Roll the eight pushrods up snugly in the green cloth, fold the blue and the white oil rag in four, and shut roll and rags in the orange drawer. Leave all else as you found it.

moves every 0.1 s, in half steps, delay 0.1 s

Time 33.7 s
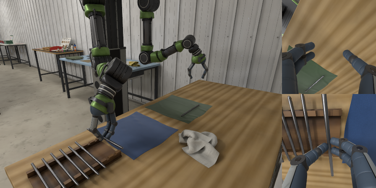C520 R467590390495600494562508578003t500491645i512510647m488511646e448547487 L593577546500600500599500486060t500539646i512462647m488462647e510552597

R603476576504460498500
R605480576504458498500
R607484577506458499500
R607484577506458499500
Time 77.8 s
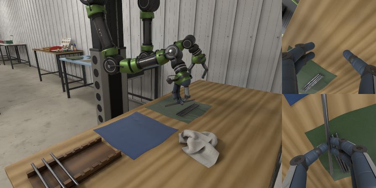C520 R549587460499600500448500585003t500490645i512510646m488510647e461549506 L593577546500600500599500486060t500539646i512462647m488462647e510552597

R568532586500462500500
R558536573501468498500
R544540555501476498500
R531542538501484498500
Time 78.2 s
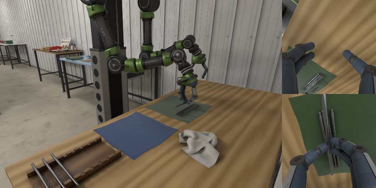C520 R561593474499600500431500573003t500490645i512510646m488510647e465547508 L593577546500600500599500486060t500539646i512462647m488462647e510552597

R518540523
R508532513
R502522507501498498500
R500514503
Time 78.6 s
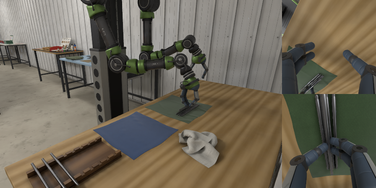C520 R564599478499600500428500569003t500490645i512510646m488510647e467547509 L593577546500600500599500486060t500539646i512462647m488462647e510552597

hold
hold
R497500500
hold
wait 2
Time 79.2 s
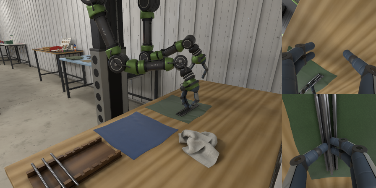C520 R564601478500600500427500569003t500490645i512510646m488510647e467547509 L593577546500600500599500486060t500539646i512462647m488462647e510552597

hold
R496498499
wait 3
R498500499
R498502499
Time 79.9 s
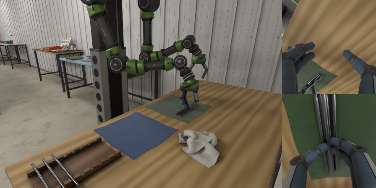C520 R564601478500600500427500569003t500490645i512510646m488510647e467547509 L593577546500600500599500486060t500539646i512462647m488462647e510552597

R498504499i500490496m500489495
R498504499498500499500
hold
R497502500
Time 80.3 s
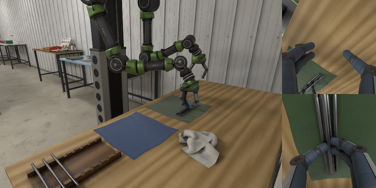C520 R564602477500600500427500569003t500490645i512510646m488510646e467547509 L593577546500600500599500486060t500539646i512462647m488462647e510552597

hold
hold
hold
hold
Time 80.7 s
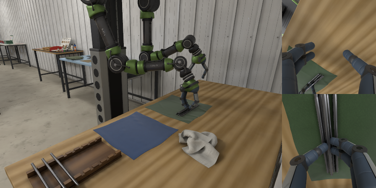C520 R564602477500600500427500569003t500490645i512510646m488510646e466547509 L593577546500600500599500486060t500539646i512462647m488462647e510552597

hold
Rt500505498i500495498m500494498
Rt500499500i500499500m500499500
Rt500498500i500502500m500502500
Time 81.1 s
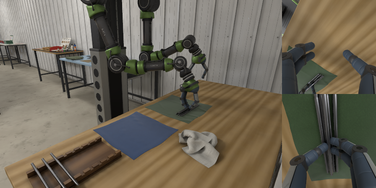C520 R564602477500600500427500569003t500489645i512510647m488510647e466547509 L593577546500600500599500486060t500539646i512462647m488462647e510552597

Rt500497500i500503500m500503500
Ri500503500m500503500
Rt500498500m500502500
Rt500498500
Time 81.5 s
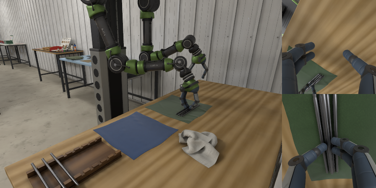C520 R564602477500600500427500569009t500487645i512513647m488513647e466547509 L593577546500600500599500486060t500539646i512462647m488462647e510552597

Rt500498500
hold
hold
hold
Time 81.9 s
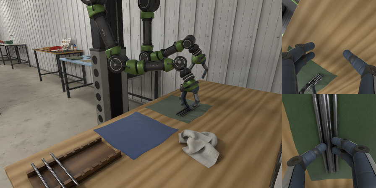C520 R564602477500600500427500569011t500486645i512514647m488513647e466547509 L593577546500600500599500486060t500539646i512462647m488462647e510552597

hold
hold
R497494500t500499501
R498486499
R496474495
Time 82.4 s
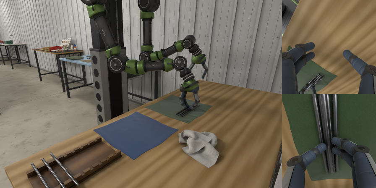C520 R564602477500600500427500569011t500485645i512514647m488513647e466547509 L593577546500600500599500486060t500539646i512462647m488462647e510552597

R491462488500504500500m500501500
R480452470500510500500
R467448451500516500500i500501500
R453450430500524500500
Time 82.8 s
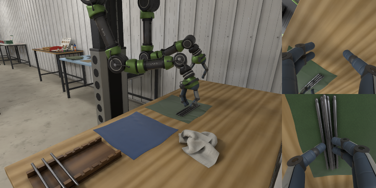C520 R563597476500600500428500570012t500484646i512514647m488514647e466547508 L593577546500600500599500486060t500539646i512462647m488462647e510552597

R439454415500530500500
R427462408500538500500
R419468405500542500500
R413474405500546500500
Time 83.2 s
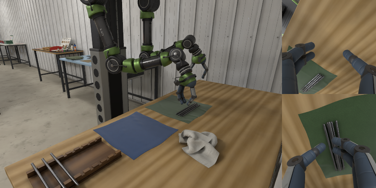C520 R554590463500600500440500580013t500484646i512515647m488514647e463548506 L593577546500600500599500486060t500539646i512462647m488462647e510552597

R410478406499546502500
R410482406499548502500
R410482406499548502500
R409484407499548502500
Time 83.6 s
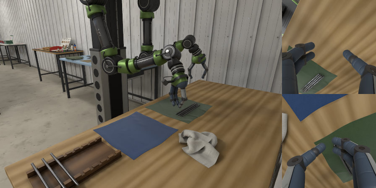C520 R541586448500600500462500593013t500484646i512515647m488514647e459549504 L593577546500600500599500486060t500539646i512462647m488462647e510552597

R409484407499546502500
R405488410499544502500
R404490411497542500500
R399496415497538500500
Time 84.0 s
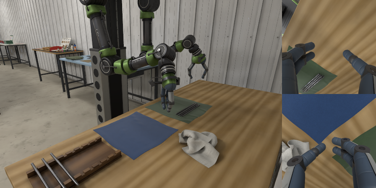C520 R526584433500600500487500599013t500484646i512515647m488514647e457549500 L593577546500600500599500486060t500539646i512462647m488462647e510552597

R397500418497536500500
R394504418496532502500
R393504420496530502500
R391506422496530502500
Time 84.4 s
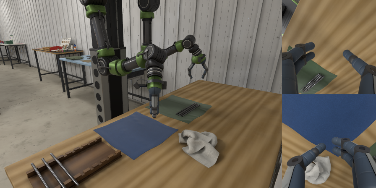C520 R510583419500600499508501600013t500484646i512515647m488514647e454549498 L593577546500600500599500486060t500539646i512462647m488462647e510552597

R391506422496530502500
R393506420496530502500
R393506420496530502500
R393506420496530502500
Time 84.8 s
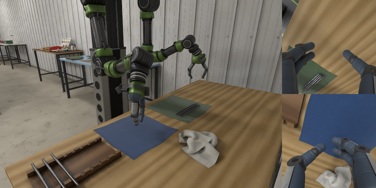C520 R493585406499600497525503597013t500484646i512515647m488514647e451549494 L593577546500600500599500486060t500539646i512462647m488462647e510552597

R391506422496530502500
R391506422495530504500
R391506422495530504500
R391506422495530504500
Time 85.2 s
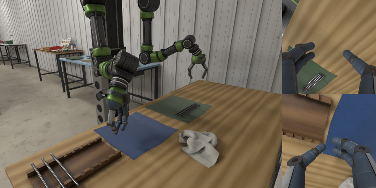C520 R476586392498600496541505591013t500484646i512515647m488514647e449547488 L593577546500600500599500486060t500539646i512462647m488462647e510552597

R393506420494528501500
R393508423494528501500
R397510424496528502500
R405516430496526502500
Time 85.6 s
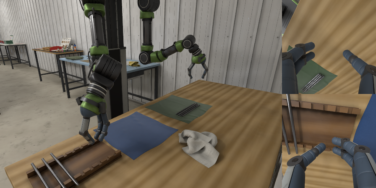C520 R458587379496600494555507583013t500484646i512515647m488514647e447544480 L593577546500600500599500486060t500539646i512462647m488462647e510552597

R415524437496522502500
R428530449496518502500
R441534459496514502500
R458528469
